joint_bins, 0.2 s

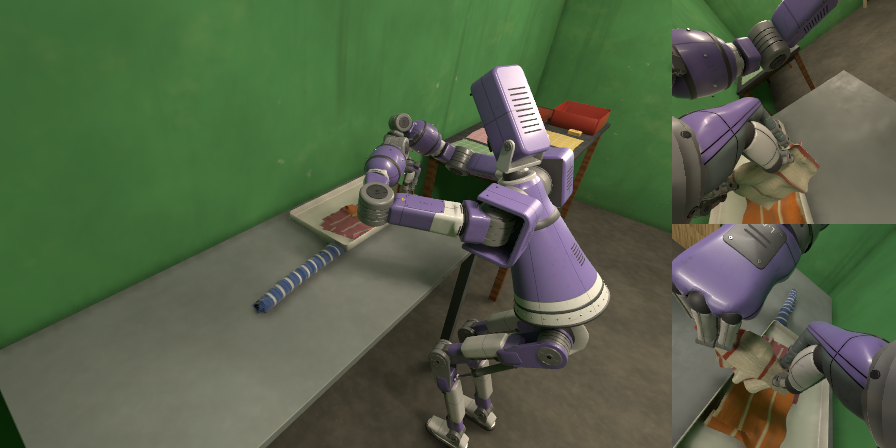R joints 103 19 -46 76 88 -93 -39, 558 -15 1008, 0 0 -100, -1 100 0, 2, tips 17 34 125, 20 53 126, 2 49 126, -13 47 122. L joints 122 35 -80 108 106 -64 -18, 439 -17 1008, -1 0 -100, 0 100 0, 0, tips 15 -33 124, 21 -47 125, 2 -47 125, -13 -47 122. Torso joints 375. Base. Camera -149 1141 1702, 52 -65 -56, -76 -64 5

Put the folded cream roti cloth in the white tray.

128 128 128 129 128 128 129 0 128 128 128 128 128 128 128 128 128 128 128 128 128 128 128 129 128 128 129 0 128 128 128 128 128 128 128 128 128 128 128 128 128 136 128 128
